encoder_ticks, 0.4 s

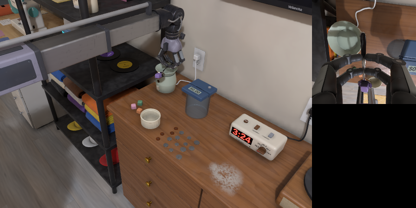R joints 45 208 211 2 -88 82, 699 -635 178, 5 0 -100, -60 -80 -3, 4, tips 18 -10 130, 18 10 130, -18 8 130, -18 -10 131. Torso joints 938. Camera -356 -611 782, 78 3 -62, 4 -100 0
2559,208,211,2070,1050,2983,4,18,-10,130,18,10,130,-18,8,130,-18,-10,131,938

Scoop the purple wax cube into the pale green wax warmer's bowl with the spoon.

2536,224,227,2104,1146,2952,0,18,-7,129,18,4,127,-18,6,129,-18,-4,127,938
